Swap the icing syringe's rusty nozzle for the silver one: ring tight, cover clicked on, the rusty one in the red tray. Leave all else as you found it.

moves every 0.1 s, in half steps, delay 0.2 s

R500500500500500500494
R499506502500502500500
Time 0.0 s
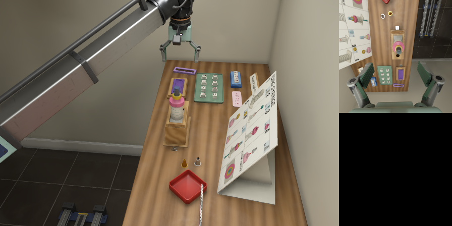C538 R507632494500600500400500510096e489583479

R497514505500506500477
R495532511500512500500
R490554517500520500473
R487570523500526500500
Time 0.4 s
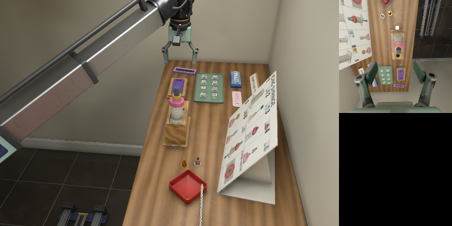C538 R507633495500600500401500511073e489584480

R486580524500530500488
R487572523500528500500
R490556517500522500500
R493534510500514500500
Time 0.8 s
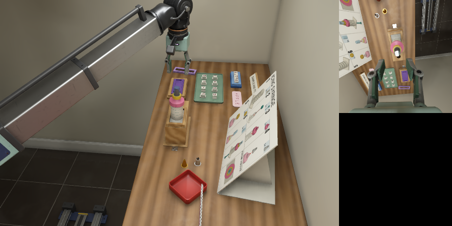C538 R505644498500600500403500525050e487593482

R497518505500508500500
hold
hold
hold
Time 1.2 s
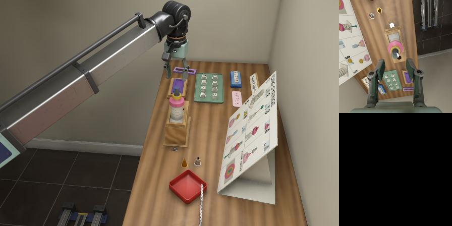C538 R504650500500600500405500533050e486599484

R500510500
R499526497
R499554497
R501576498
R500586500
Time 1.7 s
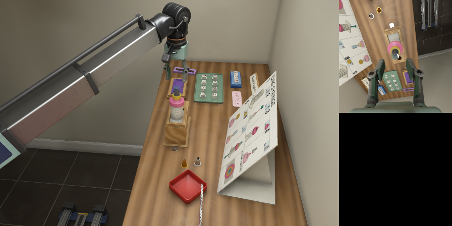C538 R504651500500600500406500533050e486601484

R500582500
R500564500
R500546500
R500526500
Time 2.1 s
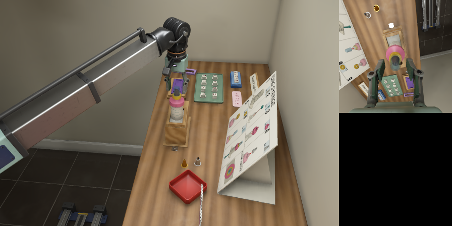C538 R504663500500600500406500533050e486611484

R500514500
hold
R500502500502500501460
R500500500502500501460
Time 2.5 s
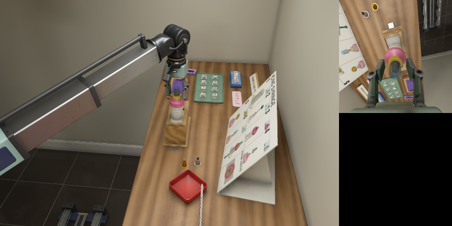C538 R504669500500600500406500533050e486617484

R500500500500500500460
R500500500500500500467
hold
hold
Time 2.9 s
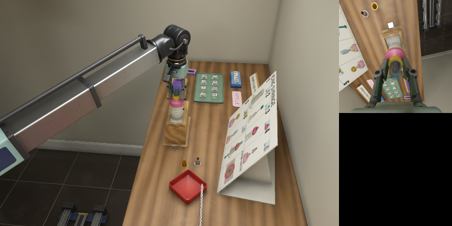C538 R504669500500600500406500533032e486617483

R500500500500464500500
R500500500501426498500
R500500500500386500500
R500500500500364500500
R500500500500354500500
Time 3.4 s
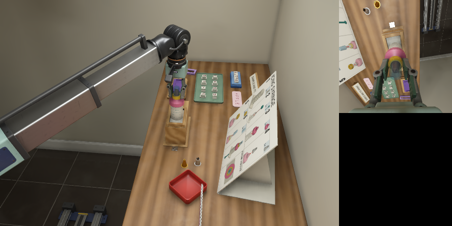C538 R504669500500600500402500519032e486617484

R500500500500350500500
R500500500500348500500
R500500500500348500500
R500500500502348501500
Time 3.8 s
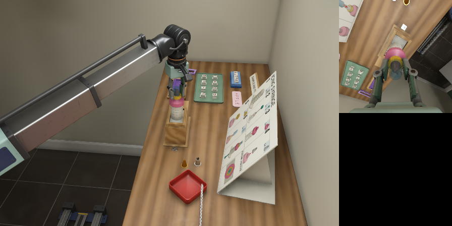C538 R504669500500600500415500447032e486617484

R498500499502348501500
R498500499502356501500
R498500499500372500511
R500500500500410500500
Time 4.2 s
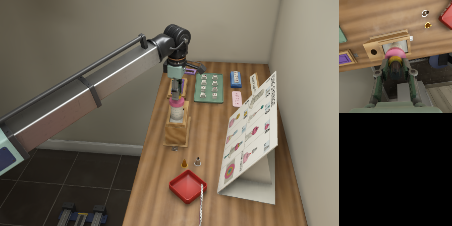C538 R505669500500600500482500402032e486617484

R500500500
hold
R500500500502498501500
R500500500500526500500
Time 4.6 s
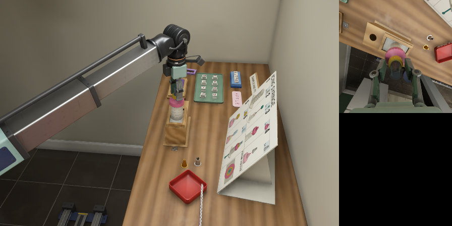C538 R504669500500600499536499407043e486617484

R500500500500556500500
R500500500500592500500
R500500500500618500500
R500500500500636500500
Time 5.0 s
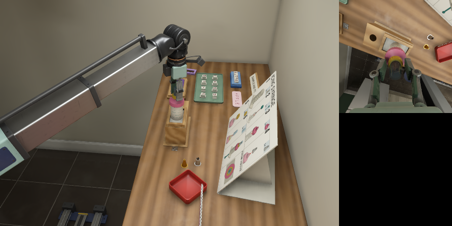C538 R504669499500600500534500406043e486617484

R500500500500644500500
R500500500500646500500
R500500500500648500500
R500500500500648500500
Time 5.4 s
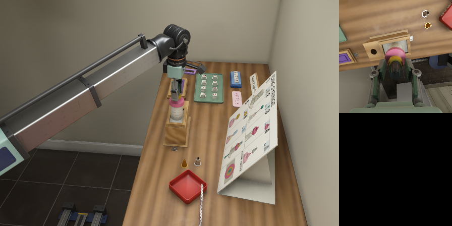C538 R504669500500600500463500407043e486617484

R500500500500648500500
R500500500500646500500
R500500500500646500500
R500500500500646500500
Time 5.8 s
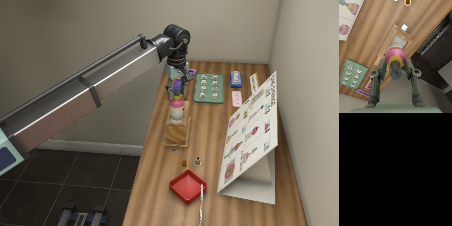C538 R504669500500600500407500462043e486617483

R500500500500648500500
R500500500500648500500
R500500500500648500500
R500500500500646500500
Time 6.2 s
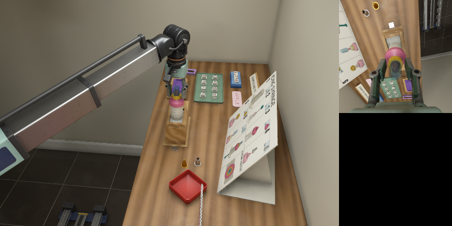C538 R504669500500600500408500540043e486617483

R500500500500646500500
R500500500500646500500
R500500500500648500500
R500500500500648500500
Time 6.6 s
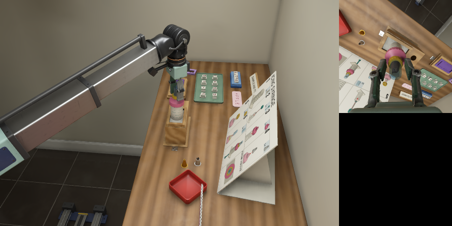C538 R504669500500600500465500594043e485617484

R500500500500648500500
R500500500500648500500
R500500500500646500500
R500500500500646500500
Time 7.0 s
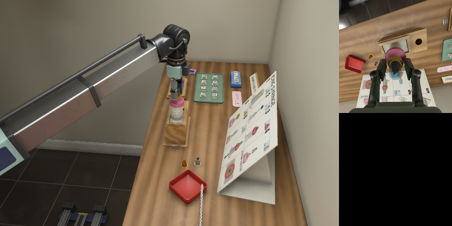C538 R504669500500600500543500590043e485617484

R500500500500646500500
R500500500500648500500
R500500500500644500500
R500500500500630500500
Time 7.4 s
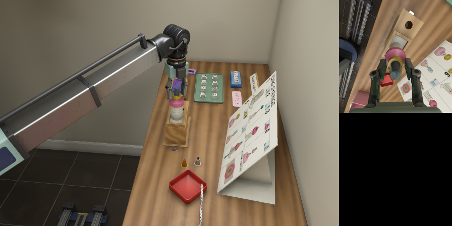C538 R504669500500600499595500532043e486617484

R500500500500608500500
R500500500500572500500
hold
hold
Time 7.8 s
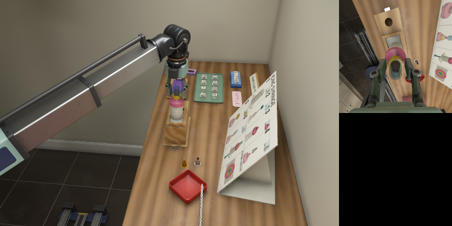C538 R504669500500600500592500461043e486617484

R500500500500504500460
R500500500500500500460
R500500500500500500460
R500500500500500500490
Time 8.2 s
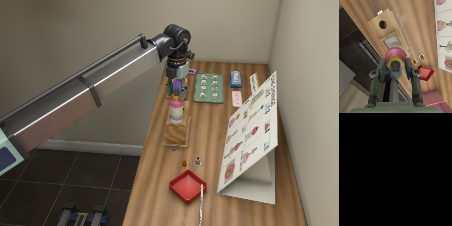C538 R504669500499600500584500446042e486617484

R500500500500500500490
R500500500500500500490
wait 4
R500500500500474500500
R500500500500444500500
R500500500500406500500
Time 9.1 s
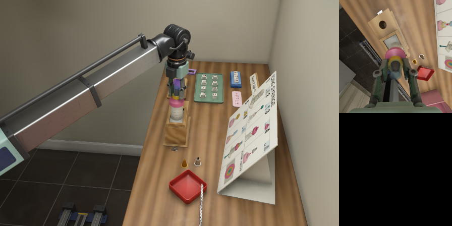C538 R504669499499600500584500446033e486617484

R500500500500380500500
R500500500500364500500
R500500500500356500500
R500500500500354500500
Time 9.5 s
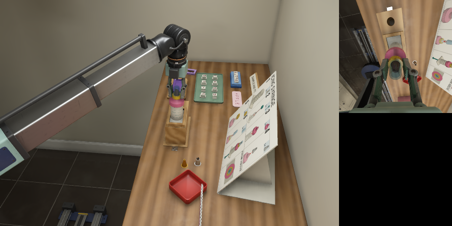C538 R504669499500600499599500483033e486617484

R500500500500352500500
R500500500500352500500
R500500500500352500500
R500500500500354500500
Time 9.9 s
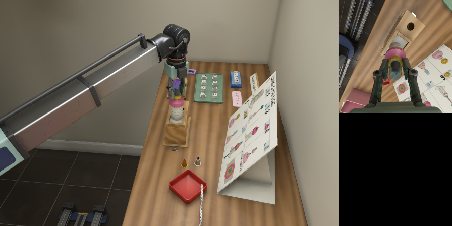C538 R504669499500600499582500558033e486617484

R500500500500354500500
R500500500500354500500
R500500500500352500500
R500500500500352500500
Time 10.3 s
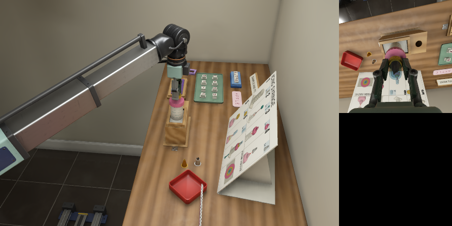C538 R504669500501600500515500599033e485616484

R500500500500352500500
R500500500500352500500
R500500500500352500500
R500500500500352500500
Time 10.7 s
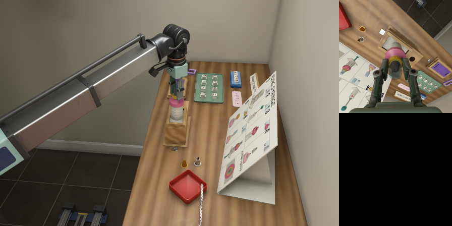C538 R504669500501600500439500580033e485616483

R500500500500354500500
R500500500500354500500
R500500500500354500500
R500500500500352500500
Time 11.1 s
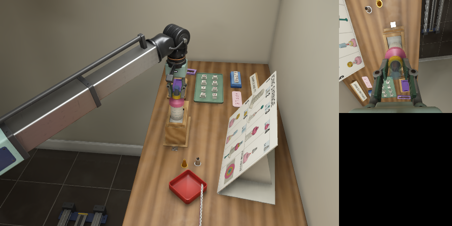C538 R504669500500600501401500511033e486616483

R500500500500352500500
R500500500500352500500
R500500500500352500500
R500500500500352500500
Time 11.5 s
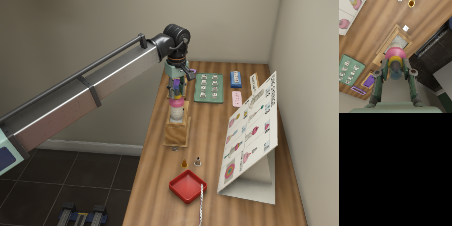C538 R504669500500600501423500437033e486616483

R500500500500356500500
R500500500500372500500
R500500500500392500510
R500500500500428500500
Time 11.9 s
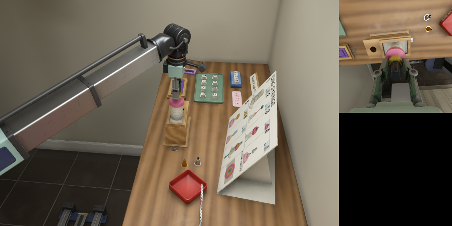C538 R504668500499600500492500400033e486616483

hold
hold
hold
hold
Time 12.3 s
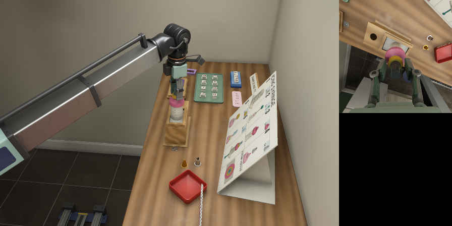C538 R504668499499600500539500408043e486616484

hold
R500500500500526500500
R500500500500556500500
R500500500500594500500
R500500500500620500500
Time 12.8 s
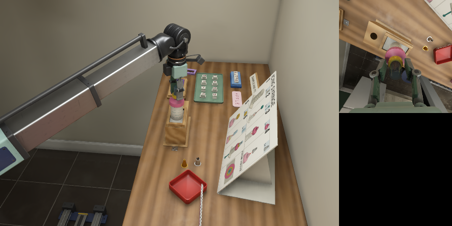C538 R504668499499600500538500408043e486616484

R500500500500636500500
R500500500500644500500
R500500500500646500500
R500500500500648500500
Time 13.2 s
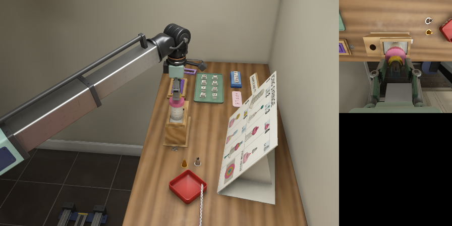C538 R504668500499600500482500402043e486616483

R500500500500648500500
R500500500500648500500
R500500500500646500500
R500500500500646500500
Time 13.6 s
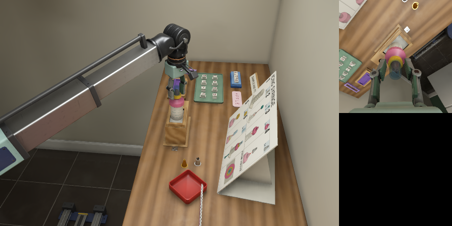C538 R504668500500600501417500444043e486616483

R500500500499646502500
R500500500499648502500
R500500500500648500500
R500500500500648500500
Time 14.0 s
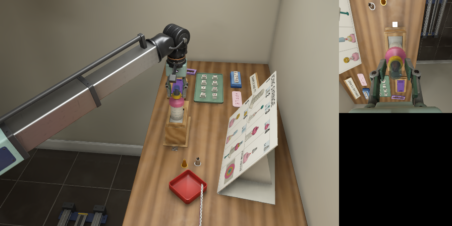C538 R504668499500600501402500521043e485616483

R500500500500646500500
R500500500500646500500
R500500500500646500500
R500500500500648500500
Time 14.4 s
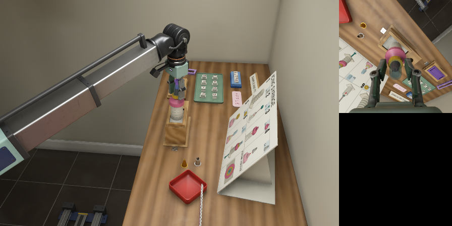C538 R504668499500600500447500585043e485616483

R500500500500648500500
R500500500500648500500
R500500500500648500500
R500500500500646500500
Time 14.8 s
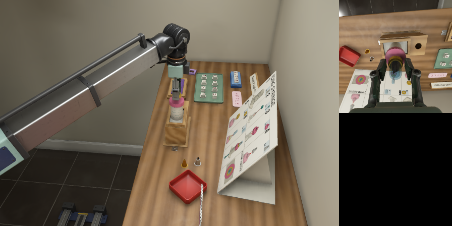C538 R504668499500600500524500597043e485616484

R500500500500646500500
R500500500500646500500
R500500500500648500500
R500500500500646500500
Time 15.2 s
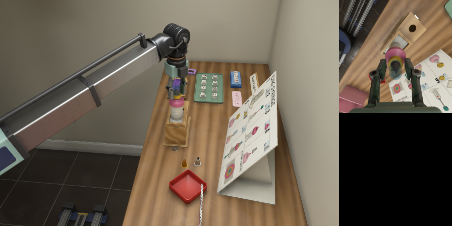C538 R504668499500600499586500550043e486616484

R500500500500630500500
R500500500500608500500
R500500500500570500500
R500500500500538500500
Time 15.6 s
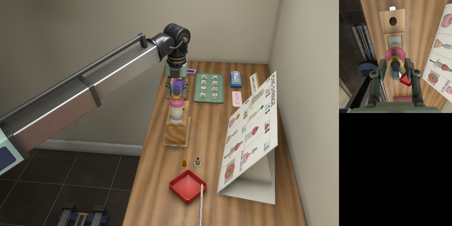C538 R504668499500600500598500483043e486616484

hold
R500500500500504500460
R500500500500500500460
R500500500500500500460
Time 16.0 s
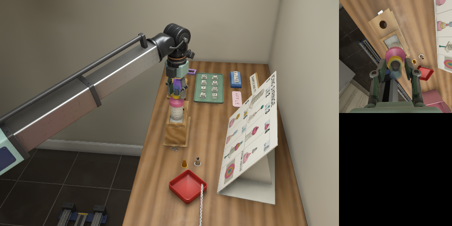C538 R504668499500600500584500446043e486616484

R500500500500500500460
hold
hold
R500500500500496500500
